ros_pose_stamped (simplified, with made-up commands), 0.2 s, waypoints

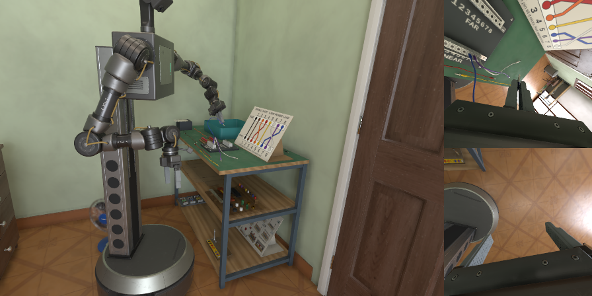R 224 -274 805, 11 -19 -98, 56 -80 22, 110. L 398 306 972, 38 -54 -76, 68 -39 62, 5. Base. Camera 459 -1265 1265, -3 96 -28, 100 5 5
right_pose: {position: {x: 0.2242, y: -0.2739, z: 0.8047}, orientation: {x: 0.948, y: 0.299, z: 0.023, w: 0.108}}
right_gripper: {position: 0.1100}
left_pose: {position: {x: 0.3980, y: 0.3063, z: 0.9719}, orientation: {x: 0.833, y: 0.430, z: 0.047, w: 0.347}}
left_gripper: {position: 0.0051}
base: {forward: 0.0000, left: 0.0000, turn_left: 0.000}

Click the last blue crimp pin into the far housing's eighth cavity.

right_pose: {position: {x: 0.2251, y: -0.2730, z: 0.8046}, orientation: {x: 0.949, y: 0.296, z: 0.024, w: 0.108}}
left_pose: {position: {x: 0.4358, y: 0.3766, z: 0.9377}, orientation: {x: 0.586, y: 0.725, z: -0.091, w: 0.351}}
left_gripper: {position: 0.0001}
base: {forward: 0.0005, left: 0.0000, turn_left: 0.000}
